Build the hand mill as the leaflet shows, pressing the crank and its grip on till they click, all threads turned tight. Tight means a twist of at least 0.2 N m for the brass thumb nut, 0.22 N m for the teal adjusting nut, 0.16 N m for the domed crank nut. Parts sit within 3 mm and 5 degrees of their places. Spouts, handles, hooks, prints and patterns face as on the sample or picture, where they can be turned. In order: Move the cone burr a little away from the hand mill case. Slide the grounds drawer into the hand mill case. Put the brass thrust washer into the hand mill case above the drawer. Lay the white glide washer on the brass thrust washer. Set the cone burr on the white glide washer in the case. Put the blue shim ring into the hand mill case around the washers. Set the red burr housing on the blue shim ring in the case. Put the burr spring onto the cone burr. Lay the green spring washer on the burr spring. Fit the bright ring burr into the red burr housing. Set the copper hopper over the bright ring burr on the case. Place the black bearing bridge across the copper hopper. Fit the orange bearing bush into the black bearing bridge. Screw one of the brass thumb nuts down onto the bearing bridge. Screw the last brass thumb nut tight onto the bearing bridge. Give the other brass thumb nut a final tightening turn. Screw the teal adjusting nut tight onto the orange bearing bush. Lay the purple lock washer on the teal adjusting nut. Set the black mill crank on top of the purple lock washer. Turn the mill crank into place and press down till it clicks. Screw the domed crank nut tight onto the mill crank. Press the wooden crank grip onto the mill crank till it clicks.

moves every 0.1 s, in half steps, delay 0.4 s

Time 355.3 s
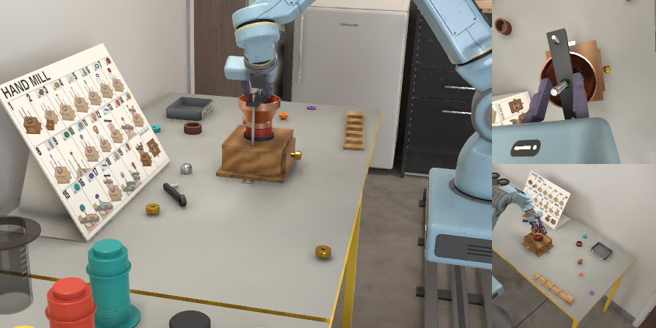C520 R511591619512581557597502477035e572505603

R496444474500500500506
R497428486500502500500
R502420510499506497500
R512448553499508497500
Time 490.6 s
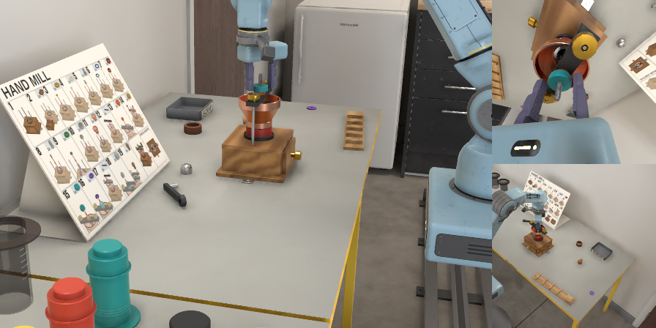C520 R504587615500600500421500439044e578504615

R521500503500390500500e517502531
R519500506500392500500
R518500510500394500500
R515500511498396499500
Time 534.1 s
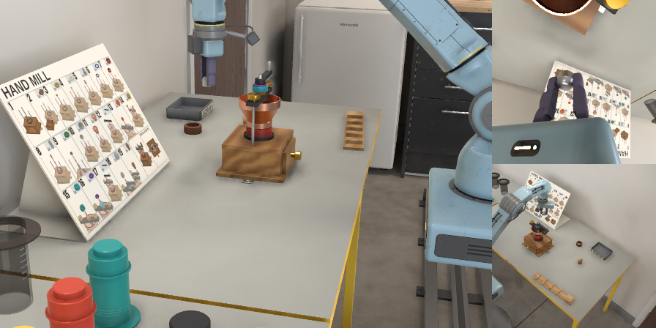C520 R483582609500600500548500412023e561517614

R572488521498444499500
R563498515500450500500
R545504511500464500500
R529506508500478500500
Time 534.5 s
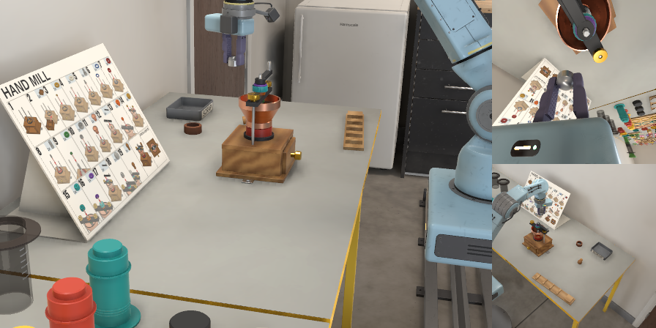C520 R498572614499600500583501444023e576507618

R514504504500490500500
hold
hold
hold
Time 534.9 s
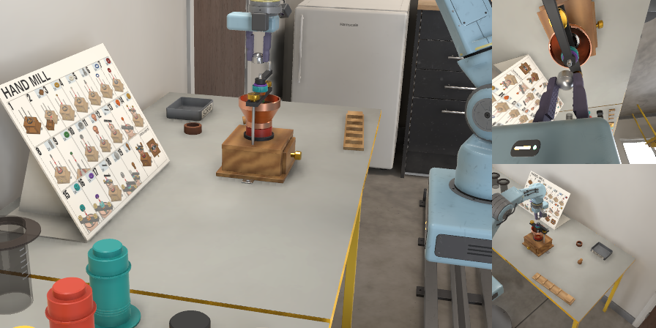C520 R510572617500600500596500473023e588501620

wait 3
R500512500
R497522501
R497524501
R500522500
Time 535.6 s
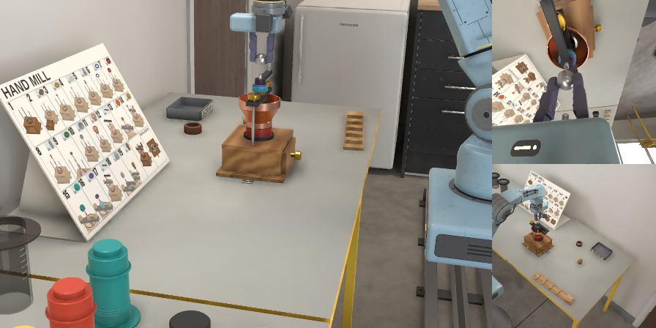C520 R511572617500600500597500476023e590500620

R500520500
R500518500
R500510500
hold
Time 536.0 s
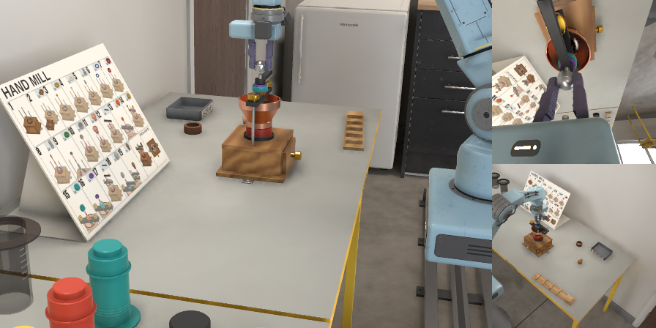C520 R511577617500600500597500476023e588501621

hold
R499502497500528500500
R498502495500560500500
R494502493500584500500
R492502494500598500500
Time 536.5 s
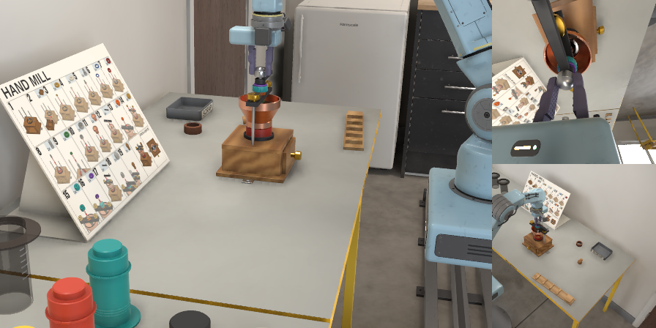C520 R511579617500600500597500476023e588502621

R492502494500606500500
R490502498500606500500
R489502500501606498500e487502485
R488500501501610498500
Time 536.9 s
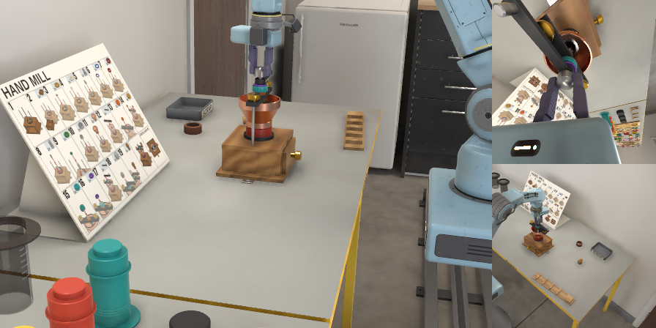C520 R510579616500600500581500442023e587501618

R489500504500610500500
R490500507500610500500
R492500509500610500500
R493500510500610500500
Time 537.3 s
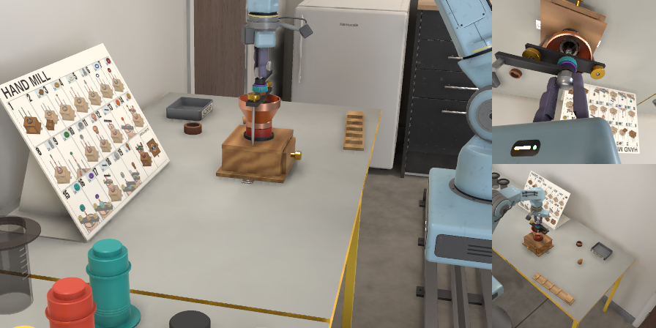C520 R508579615500600500516500401023e585500613

R495500511500610500500
R496498514500612500500
R501498513500610500500
R503498514500610500500e497498488
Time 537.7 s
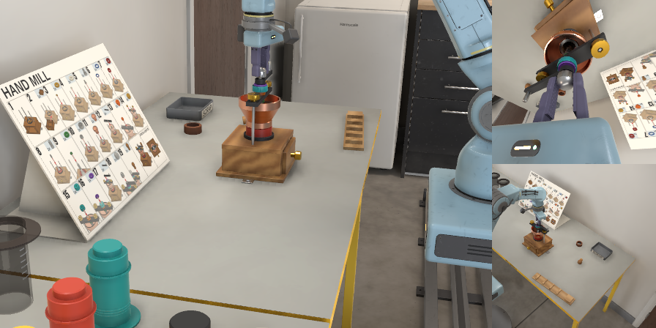C520 R506580616500600500438500421023e582501609

R505498513500612500500e499498488
R508498512500612500500e500498485
R509498510500610500500e501498483
R511498509500610500500
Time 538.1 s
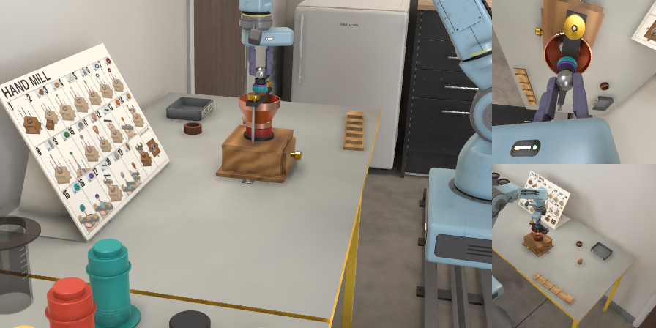C520 R505580618500600500400500491023e580501605

R513498506500610500500
R514498504500610500500
R514498502500610500500
R513498499500598500500
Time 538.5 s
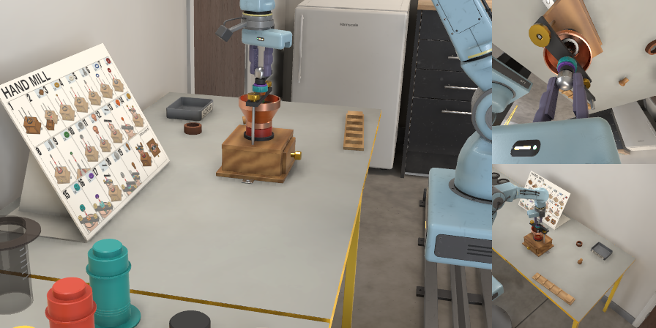C520 R506580620500600500426500567023e580500602

R510498498500578500500
R507498499500548500500
hold
hold
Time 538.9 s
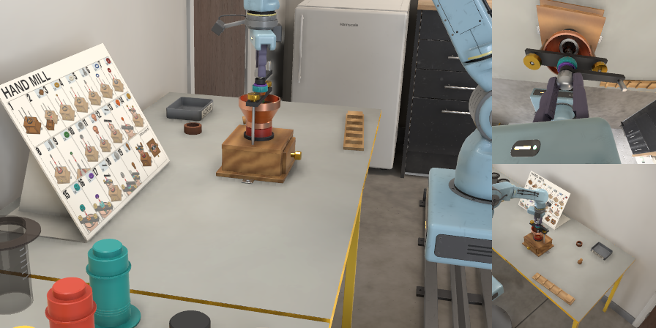C520 R508580621500600500499500600023e580500597

R502498501500500500513
hold
hold
hold
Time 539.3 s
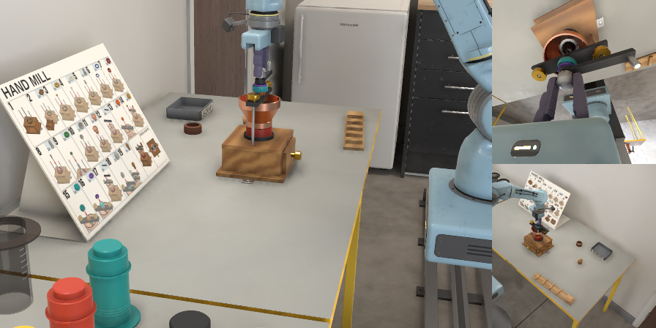C520 R509580621500600500536500593023e580499594

R500500500500498500500
R498500504500478500500
R494502508501450498500
R490502509501422498500
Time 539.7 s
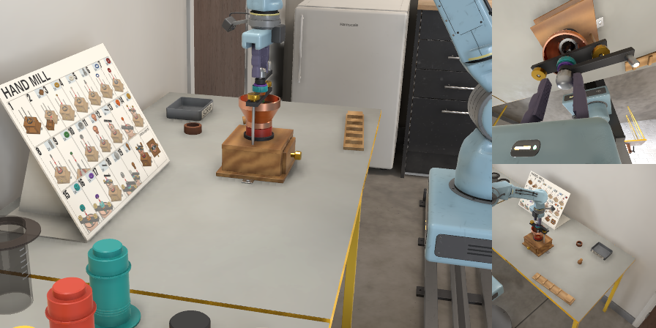C520 R509580621500600500537500593036e580499594

R486502503500402500500
R486500498500390500500e498504530
R487500494498388499500
R488500493498388499500
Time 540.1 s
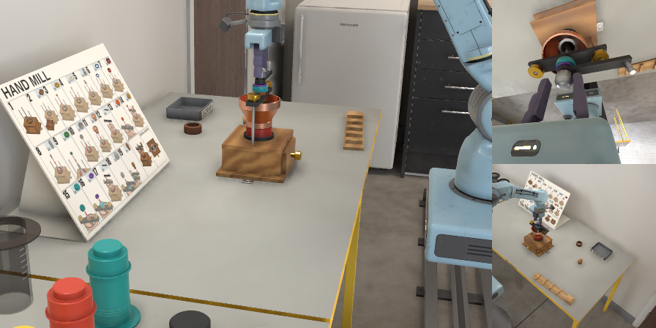C520 R509580622500600500519500598036e580500596

R490500489500390500500
R490500487500390500500
R493500486500390500500
R497500486500388500500
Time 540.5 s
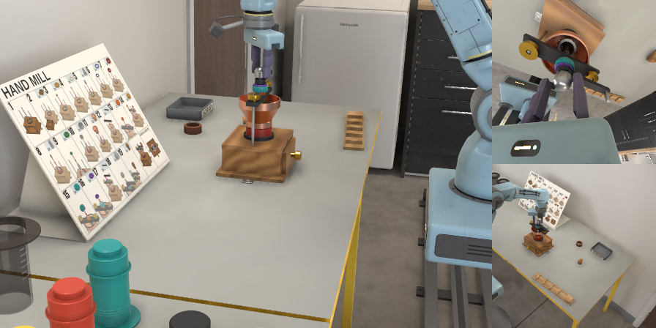C520 R506580622500600500445500583036e579501601

R502500486500388500500
R504500486500390500500
R506500487500390500500
R509500489500390500500
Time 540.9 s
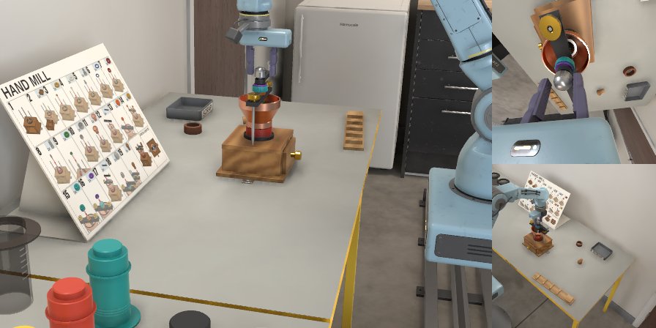C520 R504580619500600500401500515036e579501605

R511500490500390500500e514498523
R512500492500392500500
R515500496500394500500
R514500497500394500500
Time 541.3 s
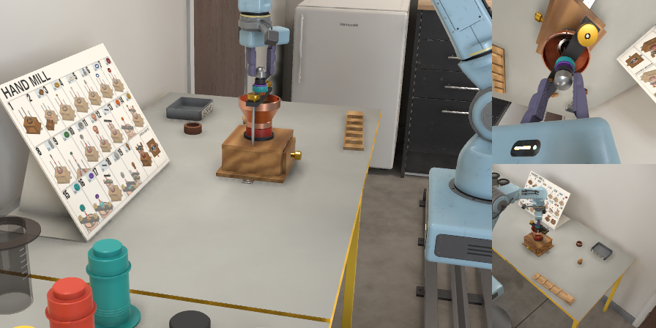C520 R505580616500600500423500437036e581501608

R514498502500394500500
R514500504498394499500
R513500506498394499500
R511500509500396500500
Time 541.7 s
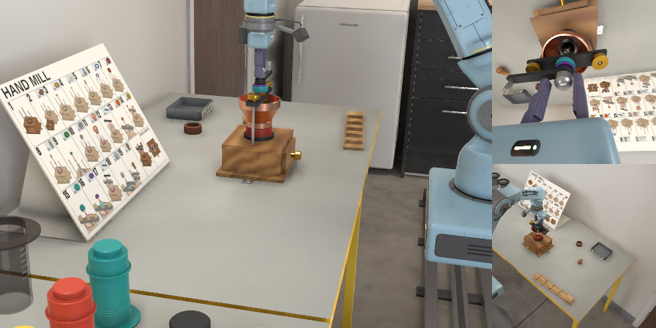C520 R508580614500600500493500400036e584500612

R510500511499394502500e512504532
R508500512499394502500e511508535
R504500515500396500500
R500500511500400500500
